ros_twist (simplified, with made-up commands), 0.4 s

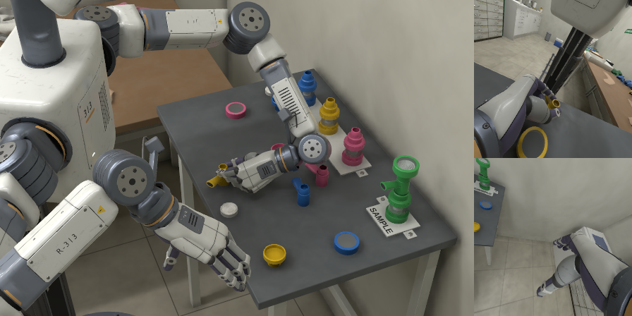R 399 -330 319, 0 0 -100, 100 0 0, 96, tips 15 -12 123, 21 106 124, 4 106 125, -13 107 122, -28 104 102. L 343 198 52, -76 44 -48, 51 86 0, 7, tips 15 -32 125, 15 -64 126, 6 -45 63, -10 -42 56, -22 -42 51. Base. Camera 561 -1046 1186, -11 74 -66, 99 14 -1

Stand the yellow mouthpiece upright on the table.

right_twist: {linear: {x: 0.000, y: 0.000, z: 0.000}, angular: {x: 0.00, y: 0.00, z: 0.00}}
right_gripper: {position: 0.096}
right_thumb: {thumb_x: 0.000, thumb_y: 0.000, thumb_z: 0.000}
right_index: {index_x: 0.000, index_y: 0.000, index_z: 0.000}
right_middle: {middle_x: 0.000, middle_y: 0.000, middle_z: 0.000}
right_ring: {ring_x: 0.000, ring_y: 0.000, ring_z: 0.000}
right_little: {little_x: 0.000, little_y: 0.000, little_z: 0.000}
left_twist: {linear: {x: 0.001, y: 0.002, z: -0.020}, angular: {x: 0.01, y: 0.01, z: 0.00}}
left_gripper: {position: 0.000}
left_thumb: {thumb_x: 0.000, thumb_y: 0.000, thumb_z: 0.000}
left_index: {index_x: 0.000, index_y: 0.000, index_z: 0.000}
left_middle: {middle_x: 0.000, middle_y: 0.000, middle_z: 0.000}
left_ring: {ring_x: 0.000, ring_y: 0.000, ring_z: 0.000}
left_little: {little_x: 0.000, little_y: 0.000, little_z: 0.000}
cmd_vel: {linear: {x: 0.000, y: 0.000}, angular: {z: 0.000}}
